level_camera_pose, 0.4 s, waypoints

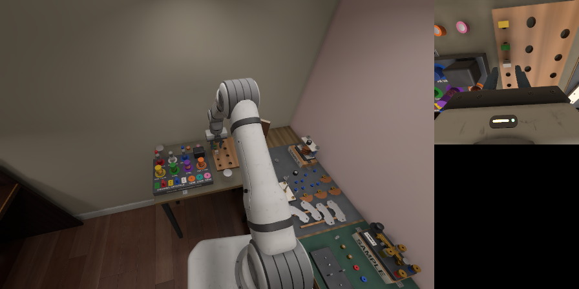R -5 732 671, 0 100 -1, 97 0 23, 37. Base. Camera 1528, 0 73 69, 100 0 0
R499683418500600499597500523037 B500500500

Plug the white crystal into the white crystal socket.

R499688418500600500597500523037
